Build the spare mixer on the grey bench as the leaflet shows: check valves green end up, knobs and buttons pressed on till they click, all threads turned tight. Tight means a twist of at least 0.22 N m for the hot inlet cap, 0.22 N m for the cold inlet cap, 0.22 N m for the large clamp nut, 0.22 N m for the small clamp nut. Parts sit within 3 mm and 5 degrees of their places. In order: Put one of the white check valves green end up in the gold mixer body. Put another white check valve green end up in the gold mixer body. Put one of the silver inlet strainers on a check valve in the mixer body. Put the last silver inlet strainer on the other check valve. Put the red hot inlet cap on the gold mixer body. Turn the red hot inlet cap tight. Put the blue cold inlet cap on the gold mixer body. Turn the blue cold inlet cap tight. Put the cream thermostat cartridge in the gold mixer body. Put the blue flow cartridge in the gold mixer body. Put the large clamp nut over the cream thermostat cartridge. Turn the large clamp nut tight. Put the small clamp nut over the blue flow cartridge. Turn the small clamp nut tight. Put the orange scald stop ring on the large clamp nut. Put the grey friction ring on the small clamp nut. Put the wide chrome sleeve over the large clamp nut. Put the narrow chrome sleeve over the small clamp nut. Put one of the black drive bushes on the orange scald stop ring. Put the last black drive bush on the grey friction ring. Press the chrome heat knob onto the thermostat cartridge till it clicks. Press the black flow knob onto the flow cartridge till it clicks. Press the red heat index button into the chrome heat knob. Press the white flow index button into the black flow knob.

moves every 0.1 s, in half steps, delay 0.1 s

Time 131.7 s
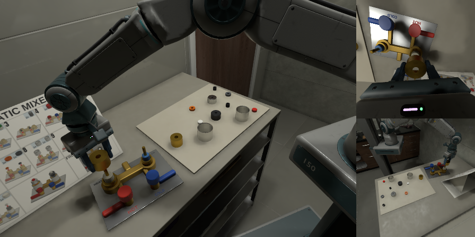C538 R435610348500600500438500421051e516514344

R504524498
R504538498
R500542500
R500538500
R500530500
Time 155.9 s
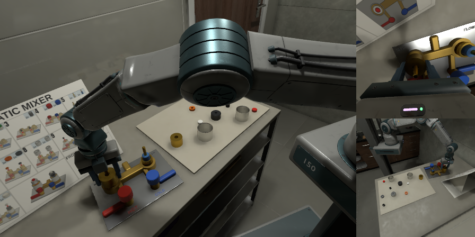C538 R436629347501600500592499538062e509529320

hold
R500496500
R500484500
R500466500
R500438500
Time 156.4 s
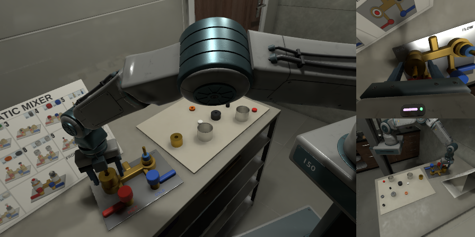C538 R436628348501600500593499537064e509528320

R503418501
R515414513500494500500
R533426527500484500497
R556452549500476500500
R575478564500468500500e531436518
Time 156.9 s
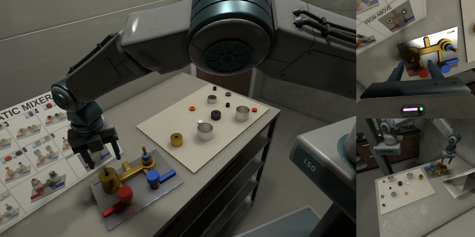C538 R439609350500600500591500542061e514514320

R583500571500466500500
R584510573500466500500
R584516573502464499500
R586518574502464499500
R585520571502464499500
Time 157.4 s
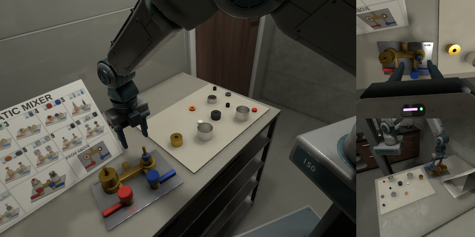C538 R460608368499600500574500567061e521499328

R583522571500466500500
R574526567500466500500
R566530559499464498500
R555536547502464499500
R545542538502468499500
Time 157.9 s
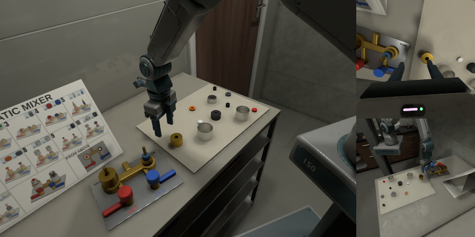C538 R480615386500600500549501587061e527494343

R529546524500476500500
R513544514500486500500
R504534505
R501518502
R500506500
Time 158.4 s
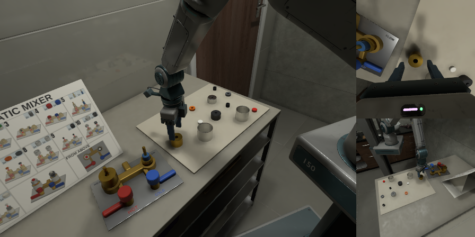C538 R487626391500600500532500595061e527498352

hold
hold
R500500500
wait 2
R500514500
R500530500
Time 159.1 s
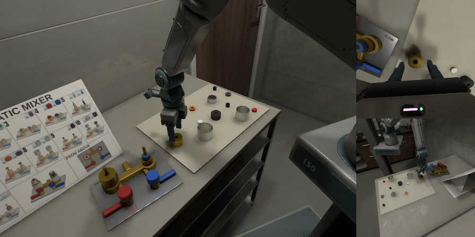C538 R487627391500600500532500595061e526499352

R500544500
R497546499
R499536498
R500520500
hold
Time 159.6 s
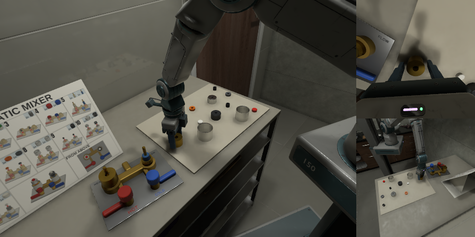C538 R487636391500600500532500595061e523505355

R500502500
R500500500500500500460
R500500500500500500460
R500500500500500500460
R500500500500500500490
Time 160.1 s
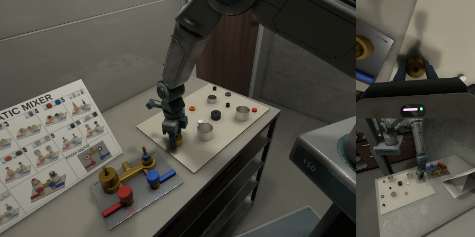C538 R487637391500600500532500595045e523506355

R500500500500500500490
R500500500500500500490
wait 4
R499486498
R496468495500498500500
R484446481500486500500
R470432465500476500500
R454428451500468500500
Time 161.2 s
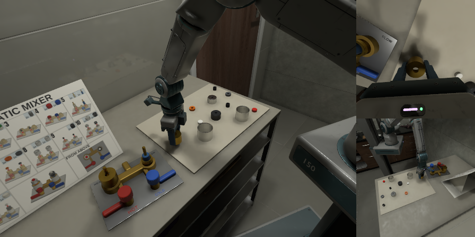C538 R485631390500600500529500596045e524502353

R449430444500466500500
R445434440500466500500
R442438439500466500500e502482453
R444448438500464500500e498490459
R449460444500466500500
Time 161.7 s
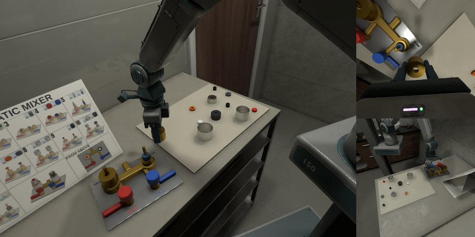C538 R472614376500600500499500600045e527494342

R461482459500474500500
R474502473500484500500
R487512486500492500500
R496512495
hold
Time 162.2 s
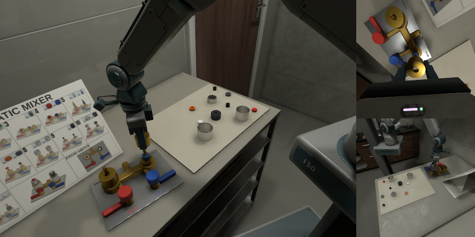C538 R463610366500600500479500598045e525495337

hold
hold
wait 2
R497510499
R495524498
R496536497
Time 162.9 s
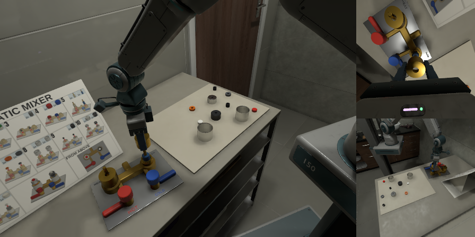C538 R463611366500600500479500598045e525496337

R498542501
R500536500
R500528500
R500522500
R502522499
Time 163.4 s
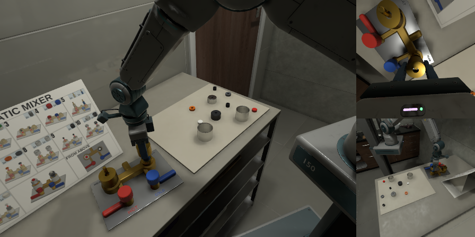C538 R462621366500600500479500598045e521501338

R500528500
R500534500
R500530500
R500518500
R500506500
